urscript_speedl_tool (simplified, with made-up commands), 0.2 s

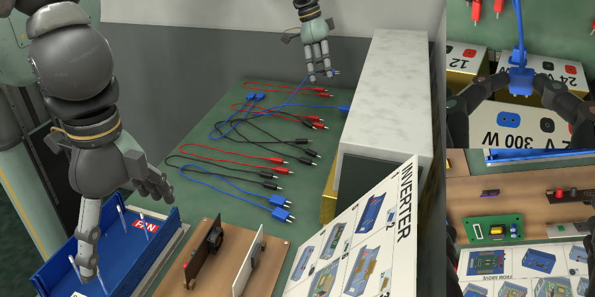R -158 351 338, 0 100 0, 42 0 91, 126, tips 0 -75 145, 23 74 147, 0 74 147, -23 74 147. L 266 416 982, 30 94 -18, 35 7 93, 20, tips 0 20 144, 23 -78 145, 0 -18 146, -23 -78 145. Base. Camera 567, -4 57 82, 100 7 0

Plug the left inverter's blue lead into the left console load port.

right: speedl(in_tool([0.002, 0.001, -0.001, 0.00, 0.00, 0.00]), a=5)
right: rq_move(0)
right: set_thumb([0.000, 0.000, 0.000])
right: set_index([0.000, 0.000, 0.000])
right: set_middle([0.000, 0.000, 0.000])
right: set_ring([0.000, 0.000, 0.000])
left: speedl(in_tool([-0.086, -0.015, 0.007, 0.17, 0.04, 0.43]), a=5)
left: rq_move(246)
left: set_thumb([0.000, 0.000, 0.000])
left: set_index([0.000, 0.000, 0.000])
left: set_middle([0.000, 0.000, 0.000])
left: set_ring([0.000, 0.000, 0.000])
set_base([0.000, 0.000, 0.00])
